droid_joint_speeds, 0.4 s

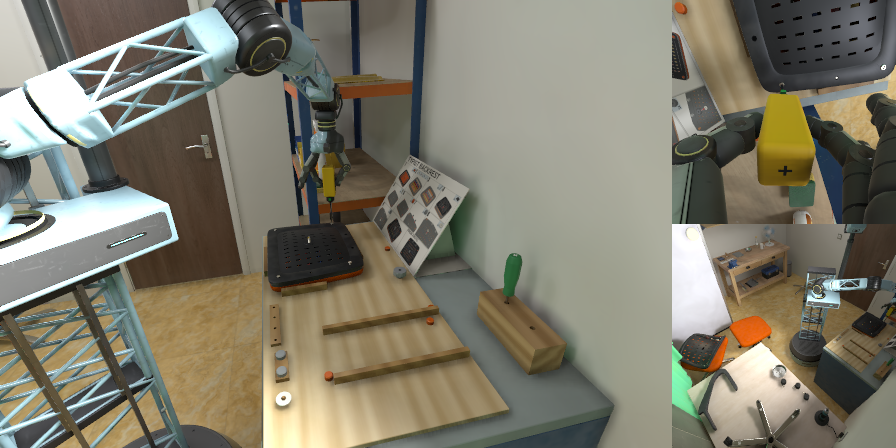R joints -65 67 53 70 -51 67 -97, 36 835 223, -3 -1 -100, -81 -59 2, 34, tips 0 -31 175, 30 95 176, 0 27 177, -30 95 176. Torso joints 688. Base. Camera 798 -8 588, -60 68 -43, 77 64 -5

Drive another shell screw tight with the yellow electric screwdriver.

[0.00, 0.00, 0.00, 0.00, 0.00, 0.00, 0.00, 0.87, 0.000, 0.000, 0.000, 0.000, 0.000, 0.000, 0.000, 0.000, 0.000, 0.000, 0.000, 0.000, 0.000, 0.000, 0.000, 0.000]
